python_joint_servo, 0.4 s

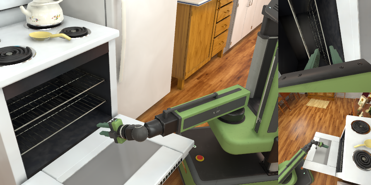R joints -22 54 -67 -69 -8, 749 50 544, 66 -66 -36, -25 26 -93, 34. Torso joints 135. Camera 736 1192 1451, -13 -84 -52, -99 15 1
arm.servo_j([-0.392, 0.054, -1.177, -1.207, -0.145])
arm.gripper.move(0.034)
torso.move(0.135)

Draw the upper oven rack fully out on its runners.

arm.servo_j([-0.244, 0.099, -1.385, -1.042, -0.095])
